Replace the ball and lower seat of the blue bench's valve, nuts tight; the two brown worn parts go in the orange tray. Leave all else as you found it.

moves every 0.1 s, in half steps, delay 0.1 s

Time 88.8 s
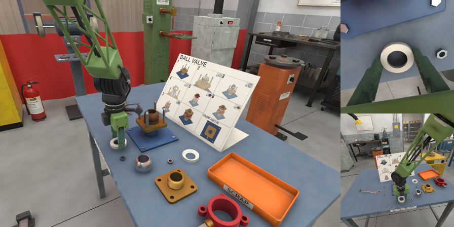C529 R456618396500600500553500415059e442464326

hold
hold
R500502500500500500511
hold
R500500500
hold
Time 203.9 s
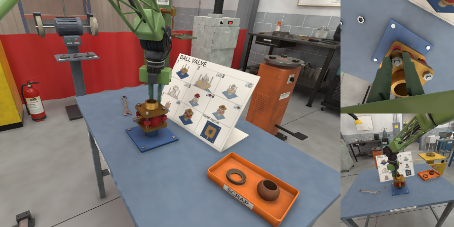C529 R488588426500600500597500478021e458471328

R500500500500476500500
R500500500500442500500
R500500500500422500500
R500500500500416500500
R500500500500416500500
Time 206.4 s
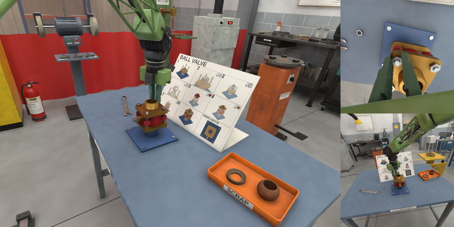C529 R488589426500600500577500436016e458471328

R500500500500538500500
hold
hold
R500500500500502500510
R500500500500502500505
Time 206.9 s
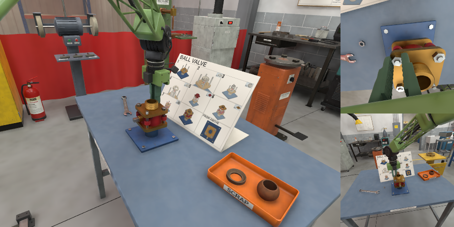C529 R488589426500600500566500425017e458471328

hold
hold
R500500500500498500500
R500500500500474500500
R500500500500442500500
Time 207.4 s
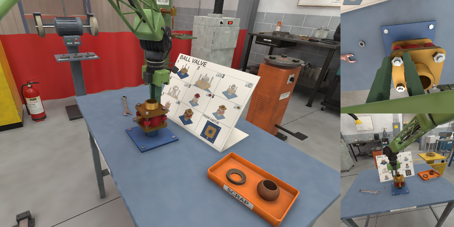C529 R488589426500600500571500429022e458471328

R500500500500422500500
R500500500500418500500
R500500500500440500500
R500500500500472500500
hold
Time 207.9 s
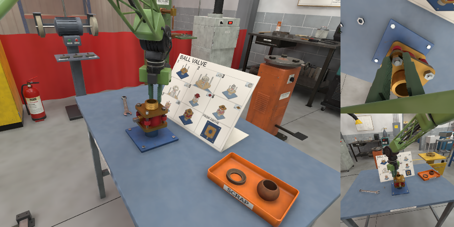C529 R488589426500600500597500477022e458471328

hold
R508500509
R514500520
R503502519
R490502506
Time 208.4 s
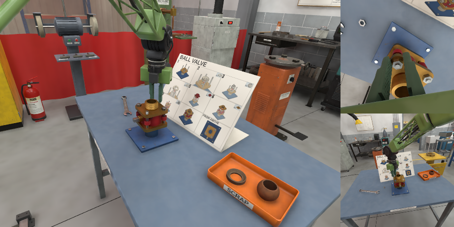C529 R488588428500600500597500478022e458474330

R483500480
R485498460
R494498458
R509500482
R517500517
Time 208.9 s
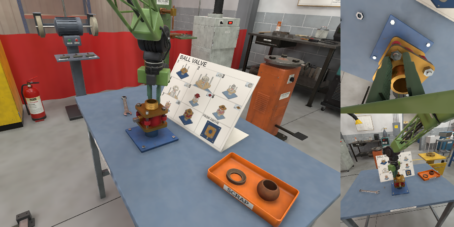C529 R487589423501600500597500478022e457469326

R515498540
R505500540
R490502516
R483500483
R487500459
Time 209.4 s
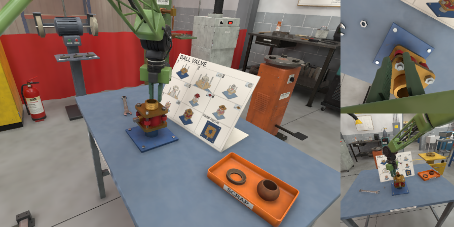C529 R488589428501600500597500478023e458472329

R495498457498500501497
R509498482
R509502508
R504502523
R502502522
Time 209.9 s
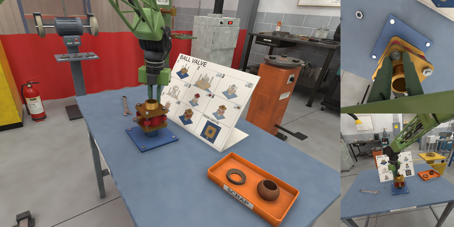C529 R487588425500600500598500478020e458470327

hold
R500498500
hold
R501500502500496500500
R500500500500470500500
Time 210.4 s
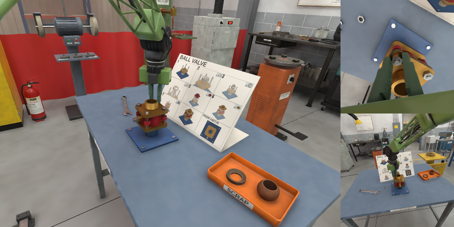C529 R488588426500600500598500479020e458471328

R500500500500442500500
R500500500500428500500
R500500500500430500500
R500500500500456500500
hold
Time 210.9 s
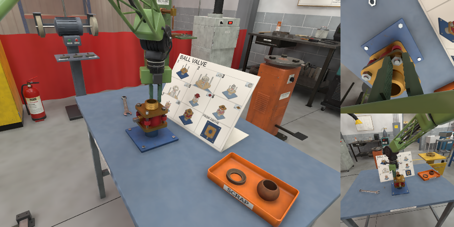C529 R488588426500600500595500531020e458471328

hold
R500500500500500500489
hold
hold
hold
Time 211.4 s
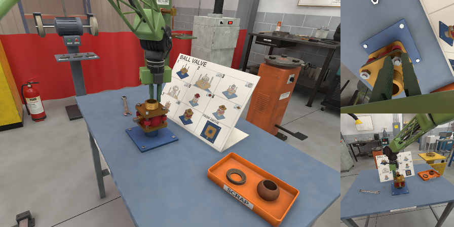C529 R488588426500600500595500532016e458471328

R500500500500506500500
R500500500500534500500
R500500500500566500500
R500500500502582499500
R500500500500584500500
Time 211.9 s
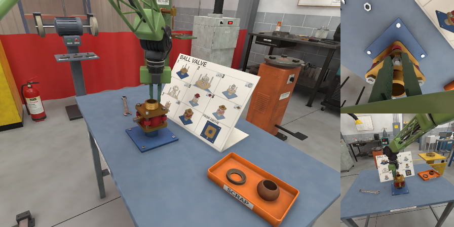C529 R488588426500600500600500495018e458471328

R500500500500584500500
R501502502500584500500
R500502500500584500500
R500500500500582500500
R500500500500580500500
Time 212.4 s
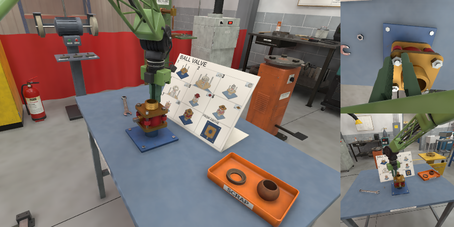C529 R488588426500600500568500427017e458471328

R500500500500582500500
R500500500500562500500
R500500500500530500500
hold
hold
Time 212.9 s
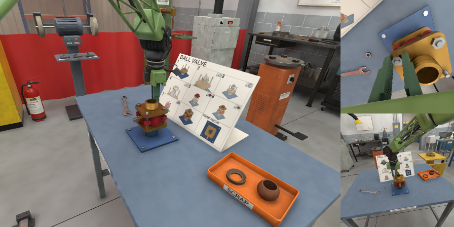C529 R488588426500600500533500405018e458471328

R500500500500502500510
R500500500500502500504
hold
hold
R500498500
R500484500
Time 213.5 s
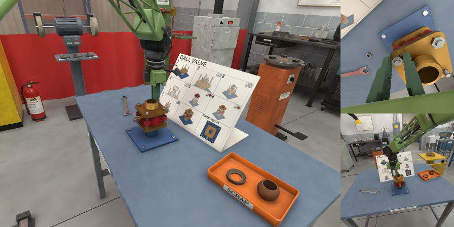C529 R488588426500600500532500405022e458471328

R500466500
R498442501
R498432504500500500503
R492446512
R485472523
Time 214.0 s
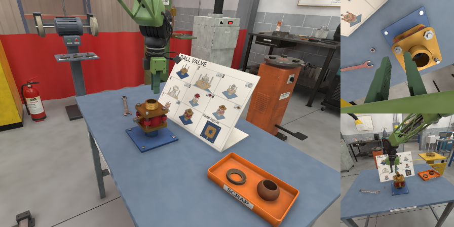C529 R487575427500600500532500405025e456467325

R475496542
R467512554
R463534562
R463546559
R468560553500502500500
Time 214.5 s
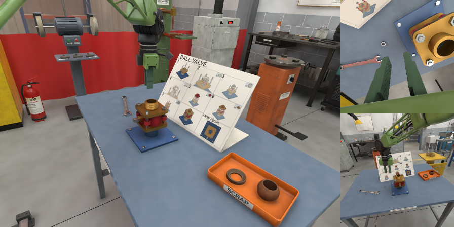C529 R479578439500600499532499405025e453475332

R472570544
R477582538
R483588530
R488590520
R492582512
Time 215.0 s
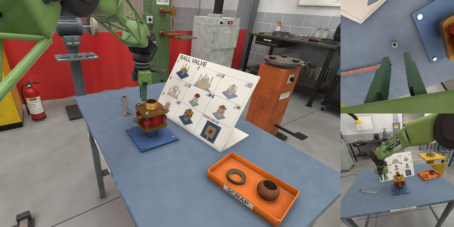C529 R472601449500600499531499405025e450494345

R495558507
R498538501
R499516498
R500504500
hold
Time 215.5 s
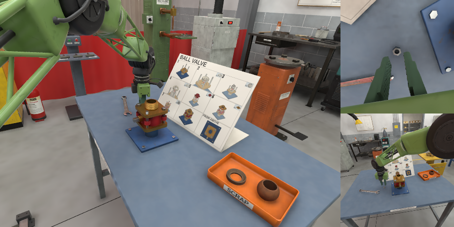C529 R472610450500600499531499405025e450499348

hold
R500516500
R500530500
R500540500
R500538500
R500530500
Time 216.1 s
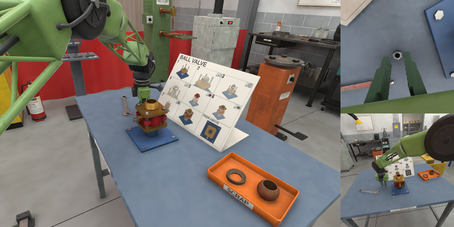C529 R472617450500600499531499405025e450503349

R500520500
R499508498
hold
hold
R500500500500502500488
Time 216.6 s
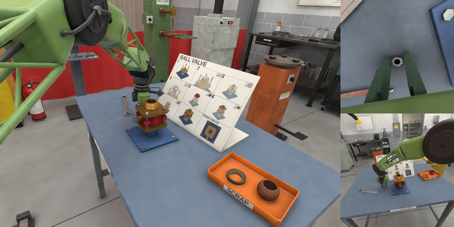C529 R472620450500600500531500405025e450504350

hold
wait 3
R500500500500500500496
hold
hold
R500482500
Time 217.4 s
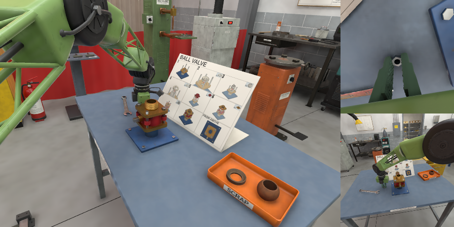C529 R472620450500600499530500405016e450504350

R500462500500498500500
R501440494502492499500
R502430490500486500500
R503422485500478500500
R505426478500470500500
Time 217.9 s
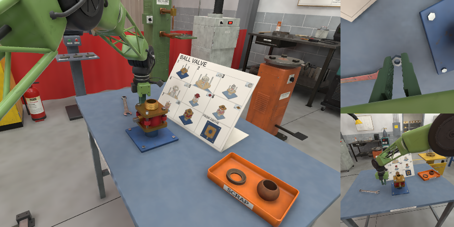C529 R472605448500600500540500408016e450494345

R506428469500460500500
R507430465498450501500
R508438462498446501500
R508446460500444500500
R508450454500438500500
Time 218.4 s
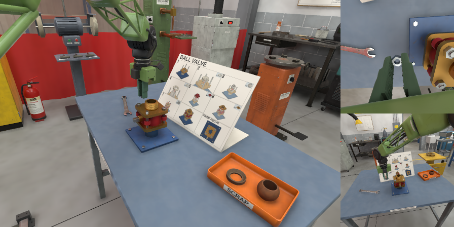C529 R474588439500600500576500435016e450478335

R510454450500432500500
R510460447499428498500
R510464447497426500500
R509470445498424501500
R511476444500422500500
